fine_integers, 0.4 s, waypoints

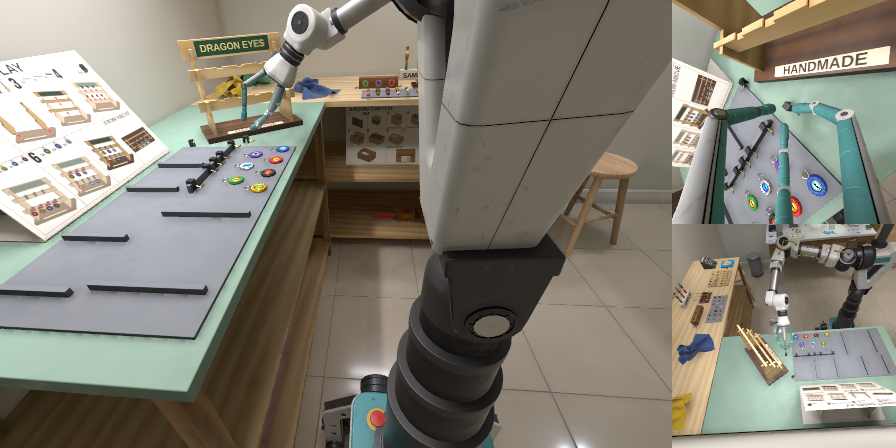R 454 -613 882, 64 1 -77, -77 -2 -64, 29, tips 0 -21 200, 18 11 200, -18 11 200. Base. Camera 118 256 1143, 10 -81 -58, -99 -9 -5
45365,-61300,88249,-18382,17977,-6537,2916,0,-2107,19995,1825,1052,19985,-1792,1056,19962,0,0,0

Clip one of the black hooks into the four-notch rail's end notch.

48311,-61435,84632,-18319,18069,-6543,2920,0,-2103,19998,1852,1075,19994,-1779,1057,19968,-2,9,2
